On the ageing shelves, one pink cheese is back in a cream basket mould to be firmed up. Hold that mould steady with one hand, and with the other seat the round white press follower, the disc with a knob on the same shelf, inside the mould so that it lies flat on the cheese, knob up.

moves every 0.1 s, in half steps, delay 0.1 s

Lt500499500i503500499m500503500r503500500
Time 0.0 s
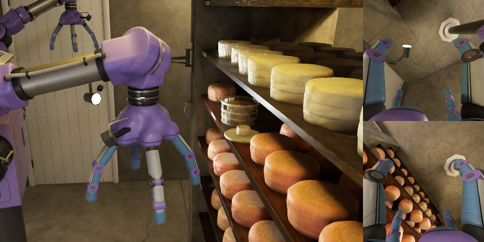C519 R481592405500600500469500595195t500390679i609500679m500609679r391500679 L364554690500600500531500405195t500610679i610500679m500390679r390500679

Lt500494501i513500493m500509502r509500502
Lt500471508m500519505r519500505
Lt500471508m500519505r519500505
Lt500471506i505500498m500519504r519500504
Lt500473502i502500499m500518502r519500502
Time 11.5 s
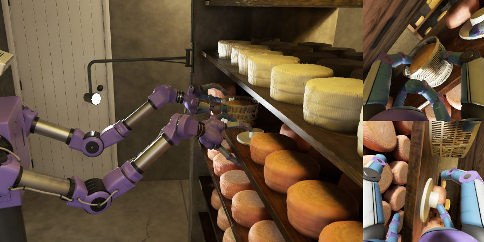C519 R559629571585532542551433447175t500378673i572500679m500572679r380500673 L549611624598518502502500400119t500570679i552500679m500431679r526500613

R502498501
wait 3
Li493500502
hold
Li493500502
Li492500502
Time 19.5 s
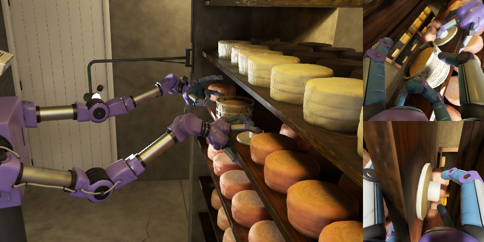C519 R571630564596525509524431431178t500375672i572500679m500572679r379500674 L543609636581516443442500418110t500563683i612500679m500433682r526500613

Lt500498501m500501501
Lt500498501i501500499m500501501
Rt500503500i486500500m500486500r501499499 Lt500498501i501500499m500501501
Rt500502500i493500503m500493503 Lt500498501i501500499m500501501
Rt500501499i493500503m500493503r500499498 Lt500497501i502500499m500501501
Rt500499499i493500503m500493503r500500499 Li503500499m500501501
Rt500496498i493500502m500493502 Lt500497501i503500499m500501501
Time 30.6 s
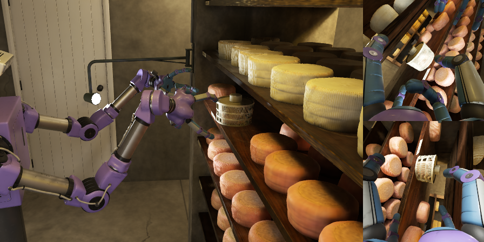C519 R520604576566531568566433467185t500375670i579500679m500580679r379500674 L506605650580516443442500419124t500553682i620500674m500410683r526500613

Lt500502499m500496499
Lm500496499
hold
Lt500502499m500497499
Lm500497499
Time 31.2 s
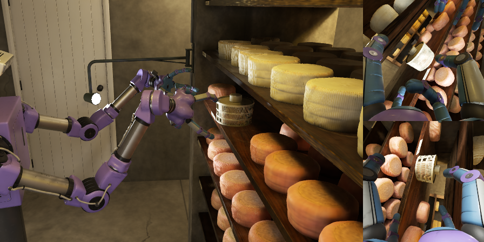C519 R520604576566531568566433467185t500375670i579500679m500580679r379500674 L506605650580516443442500419132t500556680i620500674m500404681r526500613

Lt500502499m500497499
Lm500497499
Lm500497499
Lt500503500m500497499
Lm500497499
Lt500503500
Lt500503500
hold
Lt500503500
done
